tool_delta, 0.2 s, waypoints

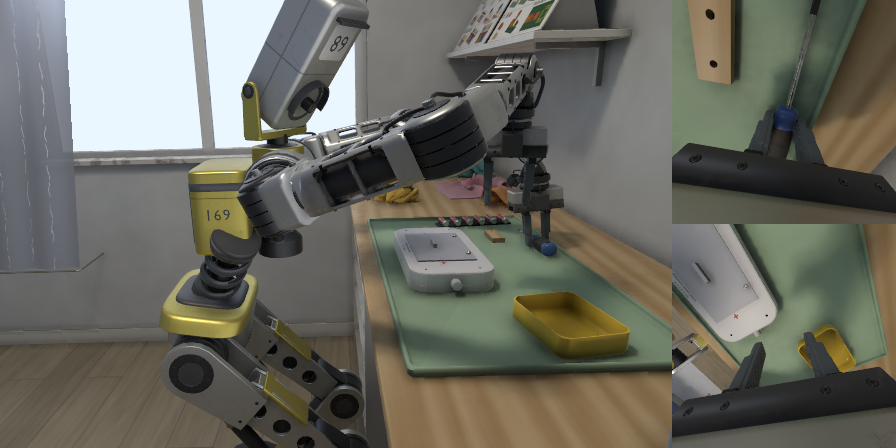R 292 198 855, 0 100 0, 97 0 -26, 52. L 458 360 1116, 11 99 -7, 99 -11 0, 27. Base. Camera 383, -1 27 96, 100 2 0

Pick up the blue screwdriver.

R500500500 L498498462496500513473 B500500500
